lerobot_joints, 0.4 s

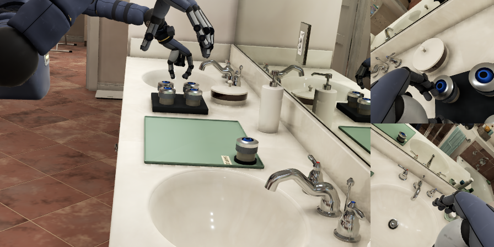R joints 85 88 -39 119 -92 103 -141, 391 -419 335, 0 0 -100, 98 -20 0, 96, tips 15 -12 123, 21 106 124, 4 106 125, -13 107 122, -28 104 102. L joints 99 72 -104 104 62 -60 56, 567 404 104, 0 0 -100, -96 -26 0, 32, tips 15 -23 124, 24 -71 125, 7 -70 125, -10 -40 66, -22 -40 59. Torso joints 711. Base. Camera 202 -1426 497, 20 93 -29, 98 -19 8
{"right_j1.pos": 84.6, "right_j2.pos": 87.9, "right_j3.pos": -38.8, "right_j4.pos": 119.3, "right_j5.pos": -92.4, "right_j6.pos": 102.6, "right_j7.pos": -141.0, "right_grip.pos": 100, "right_thumb_x.pos": 15.0, "right_thumb_y.pos": -12.0, "right_thumb_z.pos": 123.1, "right_index_x.pos": 21.1, "right_index_y.pos": 105.6, "right_index_z.pos": 124.2, "right_middle_x.pos": 4.0, "right_middle_y.pos": 106.3, "right_middle_z.pos": 125.3, "right_ring_x.pos": -12.5, "right_ring_y.pos": 106.7, "right_ring_z.pos": 121.6, "right_little_x.pos": -28.1, "right_little_y.pos": 104.4, "right_little_z.pos": 102.2, "left_j1.pos": 99.5, "left_j2.pos": 72.3, "left_j3.pos": -104.3, "left_j4.pos": 103.9, "left_j5.pos": 61.5, "left_j6.pos": -60.5, "left_j7.pos": 56.0, "left_grip.pos": 34, "left_thumb_x.pos": 14.7, "left_thumb_y.pos": -23.1, "left_thumb_z.pos": 124.0, "left_index_x.pos": 23.8, "left_index_y.pos": -70.5, "left_index_z.pos": 124.8, "left_middle_x.pos": 6.7, "left_middle_y.pos": -70.4, "left_middle_z.pos": 124.8, "left_ring_x.pos": -9.6, "left_ring_y.pos": -40.1, "left_ring_z.pos": 65.9, "left_little_x.pos": -21.5, "left_little_y.pos": -39.5, "left_little_z.pos": 59.3, "t1.pos": 710.7, "forward.pos": 0.0, "left.pos": 0.0, "turn_left.pos": 0.0}

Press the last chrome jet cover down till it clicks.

{"right_j1.pos": 84.6, "right_j2.pos": 87.9, "right_j3.pos": -38.7, "right_j4.pos": 119.3, "right_j5.pos": -92.4, "right_j6.pos": 102.5, "right_j7.pos": -140.9, "right_grip.pos": 100, "right_thumb_x.pos": 14.9, "right_thumb_y.pos": -12.0, "right_thumb_z.pos": 123.1, "right_index_x.pos": 21.1, "right_index_y.pos": 105.6, "right_index_z.pos": 124.3, "right_middle_x.pos": 3.9, "right_middle_y.pos": 106.3, "right_middle_z.pos": 125.3, "right_ring_x.pos": -12.6, "right_ring_y.pos": 106.7, "right_ring_z.pos": 121.6, "right_little_x.pos": -28.2, "right_little_y.pos": 104.3, "right_little_z.pos": 102.2, "left_j1.pos": 99.2, "left_j2.pos": 70.1, "left_j3.pos": -103.7, "left_j4.pos": 100.9, "left_j5.pos": 62.6, "left_j6.pos": -59.9, "left_j7.pos": 54.6, "left_grip.pos": 34, "left_thumb_x.pos": 15.4, "left_thumb_y.pos": -23.5, "left_thumb_z.pos": 124.2, "left_index_x.pos": 23.8, "left_index_y.pos": -70.6, "left_index_z.pos": 124.8, "left_middle_x.pos": 6.7, "left_middle_y.pos": -70.6, "left_middle_z.pos": 124.9, "left_ring_x.pos": -9.5, "left_ring_y.pos": -39.9, "left_ring_z.pos": 65.9, "left_little_x.pos": -21.4, "left_little_y.pos": -39.5, "left_little_z.pos": 59.4, "t1.pos": 710.7, "forward.pos": -0.1, "left.pos": 0.0, "turn_left.pos": 0.0}
